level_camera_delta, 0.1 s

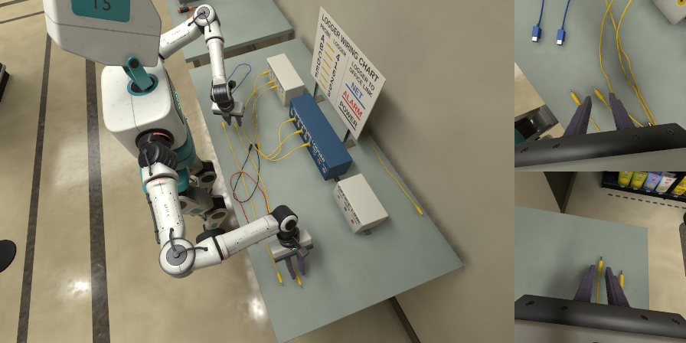R 75 926 101, 17 87 -47, -94 0 -35, 24. L -169 926 764, 4 97 25, 98 1 -18, 41. Base. Camera 973, -6 88 47, 100 7 0

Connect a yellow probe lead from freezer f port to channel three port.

R504521487500498500500 L502522510499499499500 B500500500
